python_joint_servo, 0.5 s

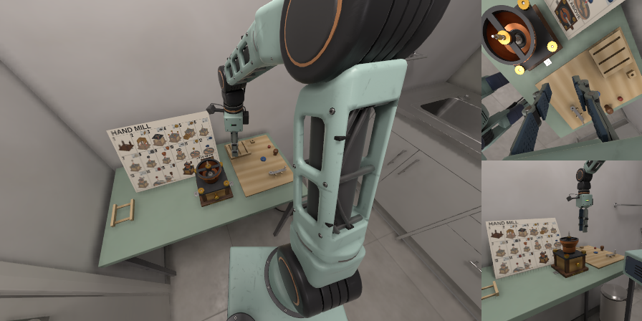R joints -15 20 7 105 -3 56 -68, 464 158 213, 1 0 -100, 100 1 1, 45. Torso joints 378. Base. Camera -3 135 690, 64 0 -77, 0 -100 0
arm.servo_j([-0.258, 0.341, 0.114, 1.828, -0.050, 0.970, -1.189])
arm.gripper.move(0.045)
torso.move(0.378)
base.move(0.000, 0.000, 0.000)

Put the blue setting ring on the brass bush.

arm.servo_j([-0.101, 0.536, 0.074, 1.765, -0.060, 0.832, -1.378])
